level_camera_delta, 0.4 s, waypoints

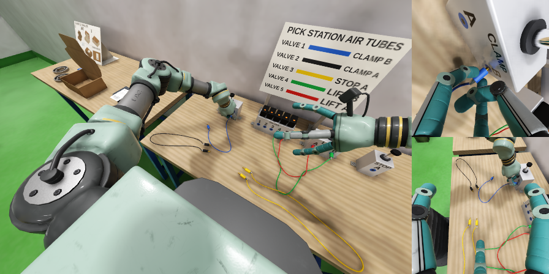R 246 299 254, -63 59 51, 77 40 50, 142, tips 0 -82 147, 71 41 147, -71 41 147. L 151 563 602, 39 86 33, 40 -48 78, 19, tips 0 -28 102, 12 -4 146, -12 -3 146. Base. Head 33 52. Camera 616, 0 79 61, 100 0 0

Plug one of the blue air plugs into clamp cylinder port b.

R501500500 L501499501500500499508t500500501i508496499m493496499 B500500500
